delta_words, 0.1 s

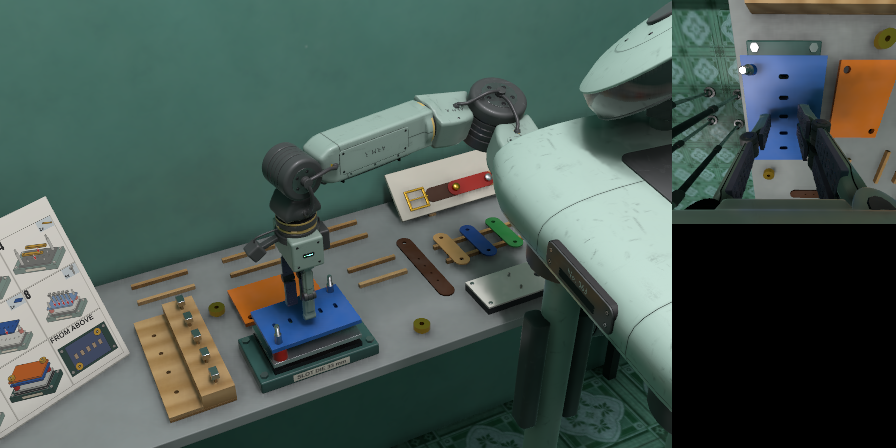R -95 881 1069, 0 100 0, -40 0 91, 34. Base. Camera 1774, -3 57 82, 100 5 0

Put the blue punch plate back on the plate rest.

R down 1 open 37 B500500500
